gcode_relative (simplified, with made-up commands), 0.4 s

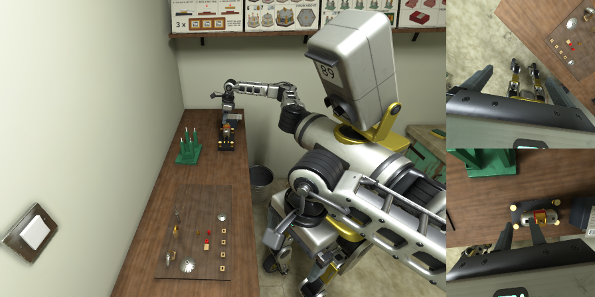R 102 -685 194, 17 -9 -98, -43 -90 1, 34. L 379 140 379, 0 0 -100, 0 -100 0, 110. Base. Camera 596 275 809, -36 -71 -61, -88 47 -3

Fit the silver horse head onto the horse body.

T1 G91 G1 X64.0 Y66.4 Z5.3 A-0.2 B-1.2 C10.6 S33.5
